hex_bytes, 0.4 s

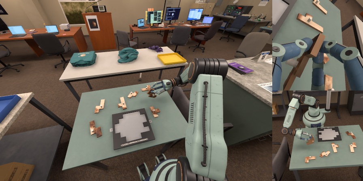R 127 510 510, -94 32 -13, -18 -14 97, 4, tips 0 -16 146, 5 4 146, -6 4 146. Base. Camera 663, 0 71 70, 100 0 0

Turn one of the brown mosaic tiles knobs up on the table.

7749808AD6BB80FD1FF78800800800800800800800800800800800800
